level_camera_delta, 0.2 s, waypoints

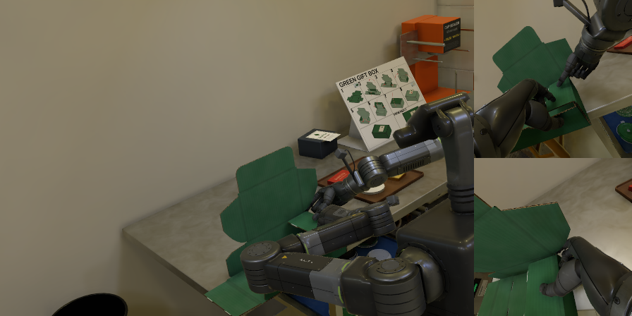R 96 830 1491, -75 49 -45, -33 32 89, 48, tips 15 4 124, 15 90 126, 6 44 73, -10 40 64, -21 40 58. L 139 829 1371, -25 87 42, 61 48 -63, 25, tips 16 -20 126, 16 -75 129, 6 -44 71, -10 -40 63, -21 -39 57. Base. Camera 914, -6 38 92, 99 14 0

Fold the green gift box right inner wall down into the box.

R500499499498497501509t500494500i500506499m500500502r500500502l500500501 L496500504500498500475t502480494i502521493m500500495r500500496l501499497 B500500500
